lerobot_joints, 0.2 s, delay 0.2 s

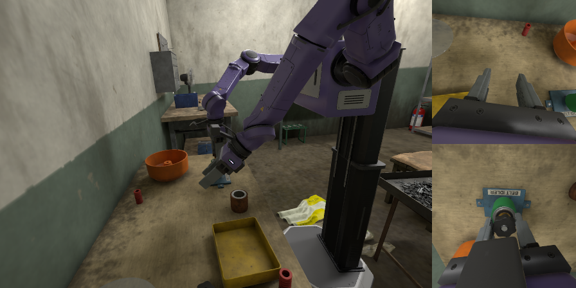R joints 102 -10 53 63 101 73 23, 516 83 915, 0 0 -100, -31 95 1, 43. L joints 139 40 -1 120 -12 30 133, 547 334 947, 72 -6 -69, -9 -100 0, 50. Torso joints 811. Camera 494 865 1246, 3 -94 -34, -100 -1 -7
{"right_j1.pos": 101.6, "right_j2.pos": -10.2, "right_j3.pos": 52.5, "right_j4.pos": 62.9, "right_j5.pos": 101.4, "right_j6.pos": 73.2, "right_j7.pos": 22.6, "right_grip.pos": 46, "left_j1.pos": 138.8, "left_j2.pos": 40.1, "left_j3.pos": -0.7, "left_j4.pos": 119.6, "left_j5.pos": -12.1, "left_j6.pos": 29.7, "left_j7.pos": 132.9, "left_grip.pos": 54, "t1.pos": 811.1}

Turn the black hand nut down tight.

{"right_j1.pos": 102.3, "right_j2.pos": -9.7, "right_j3.pos": 52.5, "right_j4.pos": 63.9, "right_j5.pos": 101.7, "right_j6.pos": 72.4, "right_j7.pos": 23.7, "right_grip.pos": 62, "left_j1.pos": 138.7, "left_j2.pos": 39.2, "left_j3.pos": -1.3, "left_j4.pos": 123.3, "left_j5.pos": -11.4, "left_j6.pos": 34.7, "left_j7.pos": 132.0, "left_grip.pos": 94, "t1.pos": 811.1}
